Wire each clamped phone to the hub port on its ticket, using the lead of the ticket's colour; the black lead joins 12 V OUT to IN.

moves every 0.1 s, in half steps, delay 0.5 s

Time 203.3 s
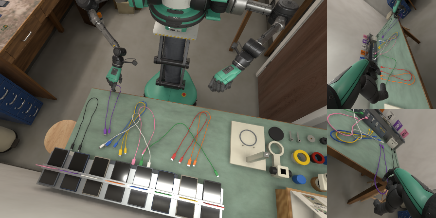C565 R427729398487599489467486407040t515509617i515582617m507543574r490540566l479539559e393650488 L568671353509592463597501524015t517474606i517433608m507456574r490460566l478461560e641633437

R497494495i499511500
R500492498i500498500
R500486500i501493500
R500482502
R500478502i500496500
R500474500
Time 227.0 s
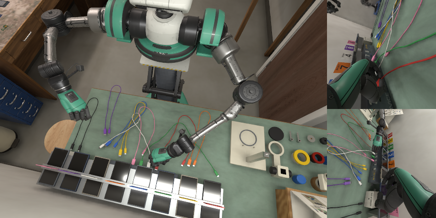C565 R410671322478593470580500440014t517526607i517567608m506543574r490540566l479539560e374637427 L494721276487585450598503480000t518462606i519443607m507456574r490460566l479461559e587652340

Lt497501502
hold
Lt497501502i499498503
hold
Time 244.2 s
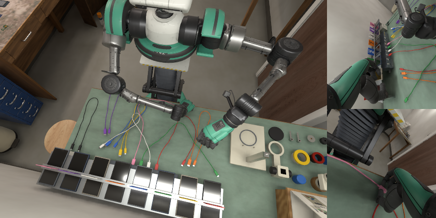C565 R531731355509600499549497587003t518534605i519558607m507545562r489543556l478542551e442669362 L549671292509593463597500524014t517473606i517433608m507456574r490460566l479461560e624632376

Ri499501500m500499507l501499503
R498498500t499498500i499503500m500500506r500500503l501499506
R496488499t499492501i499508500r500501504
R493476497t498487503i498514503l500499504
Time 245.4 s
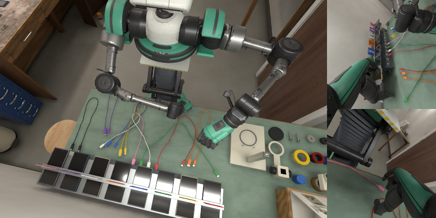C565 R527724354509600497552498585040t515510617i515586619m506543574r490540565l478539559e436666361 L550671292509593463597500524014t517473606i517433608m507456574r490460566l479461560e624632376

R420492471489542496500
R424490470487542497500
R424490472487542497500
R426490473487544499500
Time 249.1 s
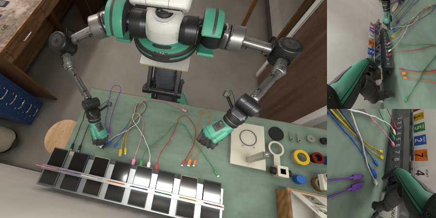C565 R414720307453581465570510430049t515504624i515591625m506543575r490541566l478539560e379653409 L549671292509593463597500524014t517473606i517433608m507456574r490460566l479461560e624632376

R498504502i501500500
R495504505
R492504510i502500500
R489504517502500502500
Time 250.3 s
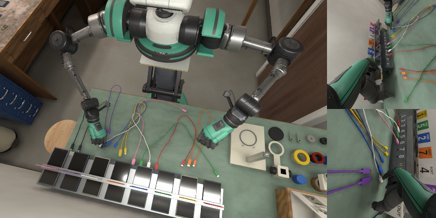C565 R410726309453581464571510430050t515504624i514593625m506543575r490541566l478539560e378653412 L550671292509593463597500524014t517473606i517433608m507456574r490460566l479461560e624632376

R494504518i502497501
R496506511
hold
hold
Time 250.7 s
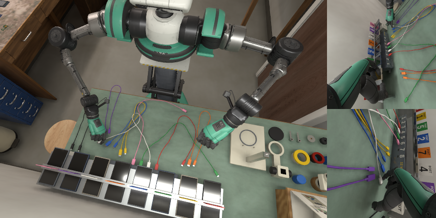C565 R408725314454581464571510430048t515504624i515590625m506543575r490541566l478539560e377651416 L550671292509593463597500524014t517473606i517433608m507456574r490460566l479461560e624632376

hold
R499498504
R499490504
R498482502
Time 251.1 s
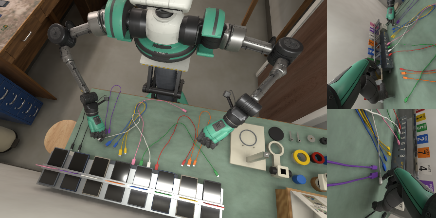C565 R407725317454581464571509430049t515504624i515590625m506543575r490541566l478539560e376649419 L550671292509593463597500524014t517473606i517433608m507456574r490460566l479461560e624632376

R502476500i499501500
R513480495i498502500
R528488490
R548496483502500500500i499502499e505512468
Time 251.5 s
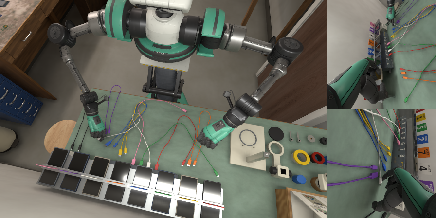C565 R407725318454581465571510430048t515504624i516589626m506543575r490541566l478539560e376649419 L550671292509593463597500524014t517473606i517433608m507456574r490460566l479461560e624632376

R561500480502502500500
R563502480i500501500
R554504484
R531506491
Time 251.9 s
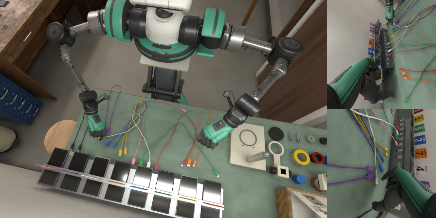C565 R409721317453581465571510430048t515504624i516589626m506543575r490541566l478539560e376648419 L550671292509593463597500524014t517473606i517433608m507456574r490460566l479461560e624632376

R510510498
R500518500
R500522500502500500500
R500520500
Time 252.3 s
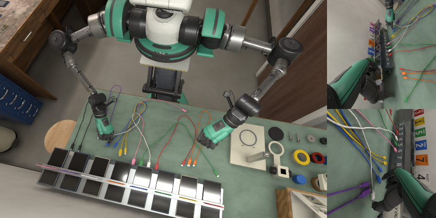C565 R421721313453582466570511430049t515504624i515591625m506543575r490541566l478539560e378652411 L550671292509593463597500524014t517473606i517433608m507456574r490460566l479461560e624632376

R500514500500500500500
hold
R498510500
R501510496i502502500
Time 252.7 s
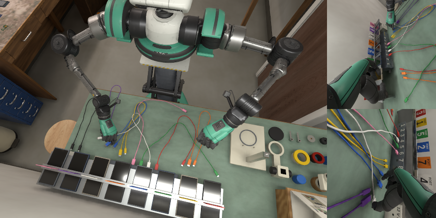C565 R424724313453582467570511429049t515504624i515590626m506543575r490541566l478539560e380655409 L550671292509593463597500524014t517473606i517433608m507456574r490460566l479461560e624632376

R507510492i503502500
R512510489i503504500
R515510486i503507500
R515510486i504509500
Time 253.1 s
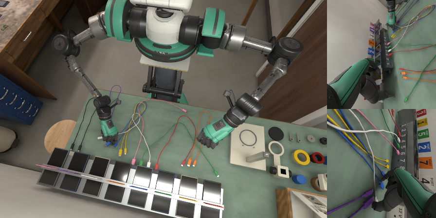C565 R424726313454582466570510430048t515504624i513589625m506543575r490541566l478539560e380656408 L550671292509593463597500524014t517473606i517433608m507456574r490460566l479461560e624632376

R514510489i504510500
Ri504511500
Ri505511499
R500510500i505511499
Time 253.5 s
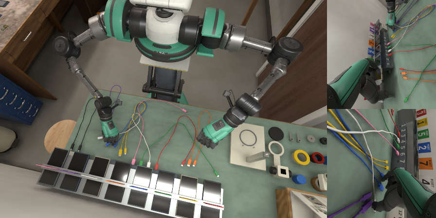C565 R426726311453582466570510429046t515504624i513585625m506543575r490541566l478539560e381657407 L550671292509593463597500524014t517473606i517433608m507456574r490460566l479461560e624632376

Ri505510499
Rt500501499i502503496
R497512497502500498500t501505494i501493488
R492512492497498495500t501511486i501488484
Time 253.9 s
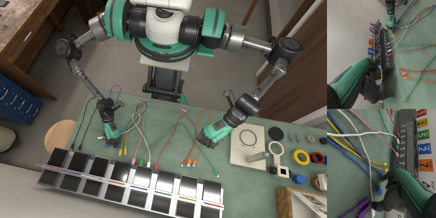C565 R428726309453582466570510429047t515504624i514587626m506543575r490541566l478539560e382659404 L550671292509593463597500524014t517473606i517433608m507456574r490460566l479461560e624632376

R487506488494498493500t501510484i502486487
R487500488492498493500t500510488i501489494
R488500490492500492500t501510494i501490498
R490500492492500492500t501510498i501495500
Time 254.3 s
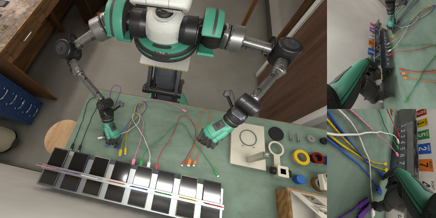C565 R428726309454582466570510429048t515504624i514590623m506543575r490541566l478539560e382659404 L550671292509593463597500524014t517473606i517433608m507456574r490460566l479461560e624632376

R492500493t501503500i501496500
Ri500498500
Rt500499500
Rt500503500
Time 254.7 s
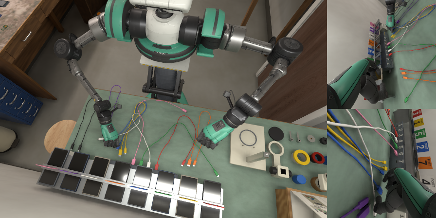C565 R426727306458582461571503430026t516518607i516573608m506543575r490541566l478539560e382659405 L550671292509593463597500524014t517473606i517433608m507456574r490460566l479461560e624632376

Rt500502499i501497499m500500499
Ri500499500m499500500
Rt500502499i500497499m500500499
Rt500501500i499501500m500500501
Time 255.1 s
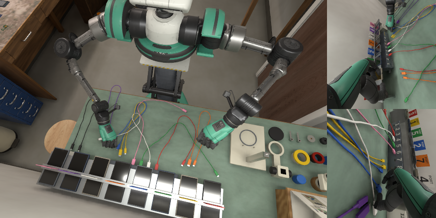C565 R425728305461583459571499429018t517523607i517568608m506543575r490541566l478539560e381659407 L550671292509593463597500524014t517473606i517433608m507456574r490460566l479461560e624632376

R500506500
R500512500
R500518500
R500520500
R500518502m500500499
R498522502i500501501
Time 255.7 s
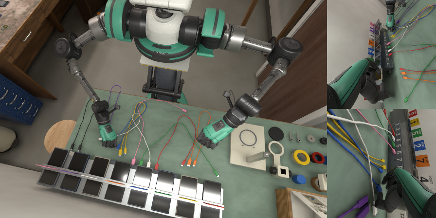C565 R425727305461582459571499430013t517526606i517566607m506543574r490541566l478539560e381659407 L550671292509593463597500524014t517473606i517433608m507456574r490460566l479461560e624632376

Rt502499501
Rt503499501
Ri499502502
Rt504499502i499503503
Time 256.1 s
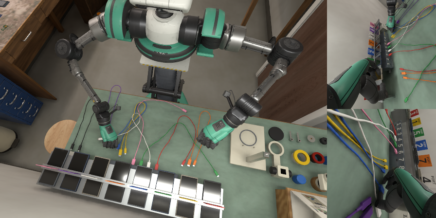C565 R425730305461582459571499430014t516527606i517567607m506543575r490541566l478539560e382660406 L550671292509593463597500524014t517473606i517433608m507456574r490460566l479461560e624632376

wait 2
Rt505498502i499503503
R499518504t503504501i500497502
R499510504
R499508504i500496501
Rt502503500i501495500
Ri501495500
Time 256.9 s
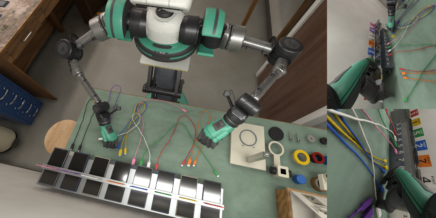C565 R425730305461582458571498430013t515527606i517566606m506543574r490541566l478539560e382661406 L550671292509593463597500524014t517473606i517433608m507456574r490460566l479461560e624632376

R497512503t501502500i501495500
Rt501502500i500495500
Rt501503500
Rt501501500i500500501
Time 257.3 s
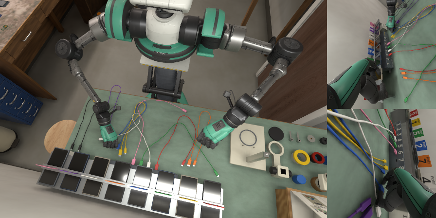C565 R425730305461582459571498430009t516530607i517565608m506543574r490541566l478539560e382660406 L550671292509593463597500524014t517473606i517433608m507456574r490460566l479461560e624632376

Rt502503498i501496498m500500499r500500499l501500499
Rt502507496i502491496m500500497r500500497l501500497
Rt502511495i502488495
Rt502510496m500500497r500500497
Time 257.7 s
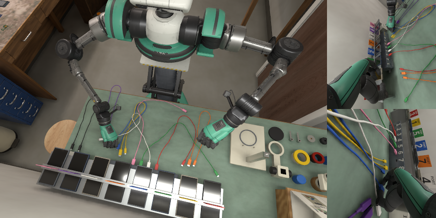C565 R426730305461582459571498430005t516532606i518561607m506543574r490541566l478539560e382660406 L550671292509593463597500524014t517473606i517433608m507456574r490460566l479461560e624632376

R497504505m500500497r500500497l501500498
R497494505m500500497l501500498
R498474502t502511495m500500497r500500497l500500498
R504450499498498500500t501510495i502490495m500500497l500500498
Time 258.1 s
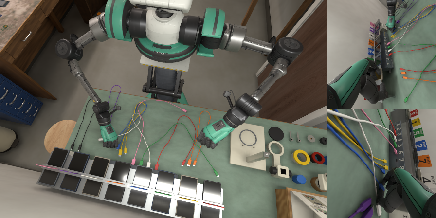C565 R425730305461582459571498430004t517533605i518561607m506543573r490540565l479539558e382660406 L550671292509593463597500524014t517473606i517433608m507456574r490460566l479461560e624632376

R510432500500494500500t500507497i501493497m500500497r500501497l500500498e488464501
R516418500500492500500t500505498i501495498m500500497l500501498e487460499
R534410498502488500500t501506497i501494497r500501498l500501498
R557408498502484500500t501505498m500501498r500501498
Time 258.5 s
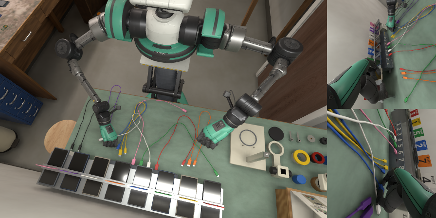C565 R425729305461583460571499429004t518533606i518560608m506543568r490540561l479539555e382660407 L550671292509593463597500524014t517473606i517433608m507456574r490460566l479461560e624632376

R580420492502482500500i501494498l500501499
R603446485502480500500m500501499r499501499l500501499
R618470480502478500500m500501499r499501499
R621490475502478500500t500506497i501495497e545516416
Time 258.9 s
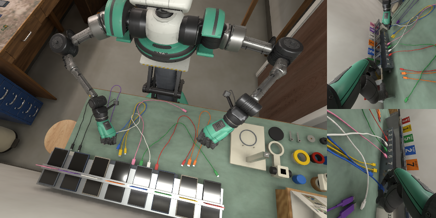C565 R428714305463582457574498433004t517533606i518560608m506543565r490541558l479540553e380653407 L550671292509593463597500524014t517473606i517433608m507456574r490460566l479461560e624632376

R621502473502478500500e553516417
R621510471502478500500i501494497r500501500e562518419
R620516467502478500500t501507496i501493496
R619522463502480500500t501509496i502492496
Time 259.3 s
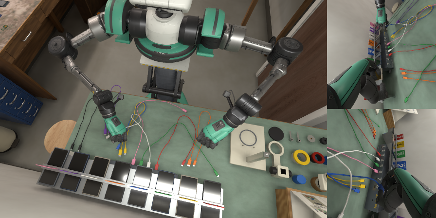C565 R444700303468583454582499442005t518533607i518559608m506544563r490542556l478541551e381651399 L550671292509593463597500524014t517473606i517433608m507456574r490460566l479461560e624632376

R610528461500484498500t501510495i502491495
R595536458500486498500t501511494i502490494
R574544457t502512494i502489494
R554548455
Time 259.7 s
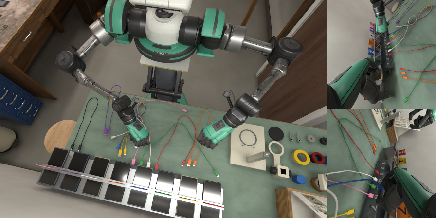C565 R471699298476584451590500457005t517533607i518560608m506545562r490542556l478541551e393655382 L550671292509593463597500524014t517473606i517433608m507456574r490460566l479461560e624632376

R532548458
R515546464t501512494
R502538471
R498528480
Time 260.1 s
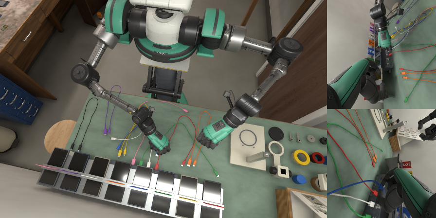C565 R497707288483584449595501469005t517533606i518560608m506545562r490543556l478541551e411659368 L550671292509593463597500524014t517473606i517433608m507456574r490460566l479461560e624632376

R497516488t502510495i500490494
Rt501506497i499494496
Rt502505498i500495497
R500500500t501505497
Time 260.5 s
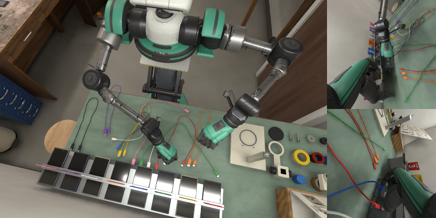C565 R503717280483584449595501469004t517533606i520559608m506545562r490543556l478541551e423663363 L550671292509593463597500524014t517473606i517433608m507456574r490460566l479461560e624632376

hold
hold
hold
hold
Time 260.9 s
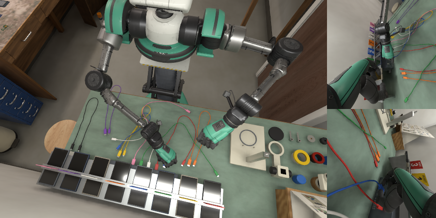C565 R503719278483584449595500469005t518533607i518560608m506545562r490543556l478541551e425664363 L550671292509593463597500524014t517473606i517433608m507456574r490460566l479461560e624632376

hold
R499502494502494502500
R499506488506488499500e510482488
R500504484504490499500
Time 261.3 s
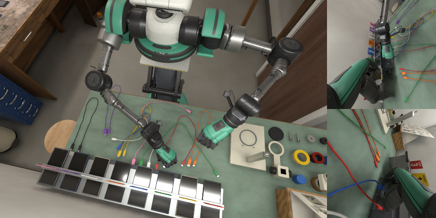C565 R503720278483584449595500469005t518533606i519560608m506545562r490543556l478541551e426664363 L550671292509593463597500524014t517473606i517433608m507456574r490460566l479461560e624632376

R498500484502494500500
R500500492
hold
hold
hold
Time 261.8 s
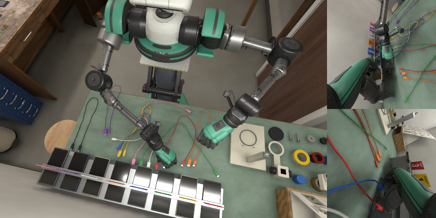C565 R503720277486585450596501474005t518533606i519560608m506545562r490543556l478541551e426663362 L550671292509593463597500524014t517473606i517433608m507456574r490460566l479461560e624632376

hold
hold
R498500498
R497500497502500500500
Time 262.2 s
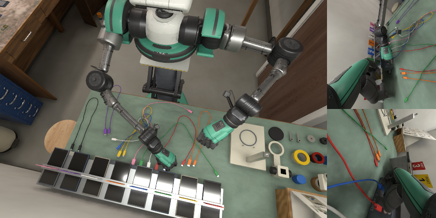C565 R503720274487586450597501476005t518533606i519560608m506545562r490543556l478541551e428661361 L550671292509593463597500524014t517473606i517433608m507456574r490460566l479461560e624632376

R497500497
R499498494
R499498494
R499500494
R499500494
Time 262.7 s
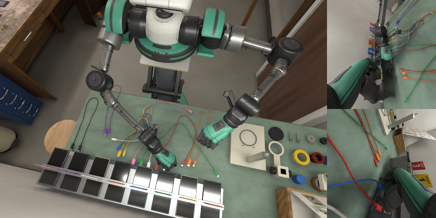C565 R503721274487586450597501476005t518533606i519560608m506545562r490543556l478541551e428661361 L550671292509593463597500524014t517473606i517433608m507456574r490460566l479461560e624632376

R499500494i501494497
Rt500507497i501493497
Rt499508496i501492496
Rt499510496i501491496
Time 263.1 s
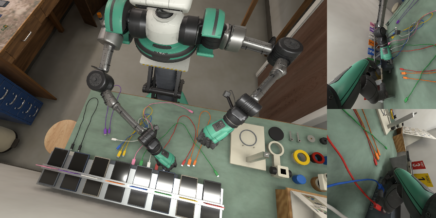C565 R503720273487586451597501476005t518533606i519560608m506545562r490543556l478541551e429661360 L550671292509593463597500524014t517473606i517433608m507456574r490460566l479461560e624632376

Rt500511495i502490495
Rt500512494i502489494
hold
hold
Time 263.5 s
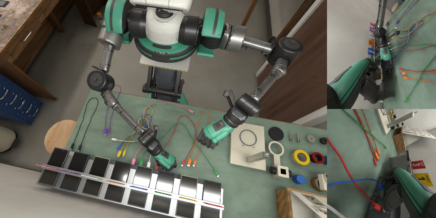C565 R503720273487586451597501476005t519533606i519560608m506545562r490543556l478541551e429661360 L550671292509593463597500524014t517473606i517433608m507456574r490460566l479461560e624632376

hold
hold
R498500498498500500500
R498500498494498501500t501517490i503484490m500500501
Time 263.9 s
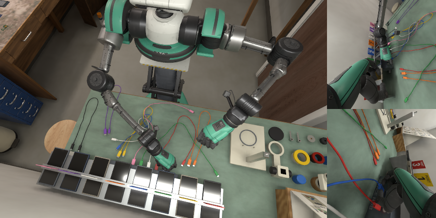C565 R503720273487586451597501476005t518533606i519560608m506545562r490543556l478541551e429661360 L550671292509593463597500524014t517473606i517433608m507456574r490460566l479461560e624632376

R498500498494498501500t502520488i504481488
R497500497494498501500t502521488
R497500497494498501500
R497500495496498501500
R496502493
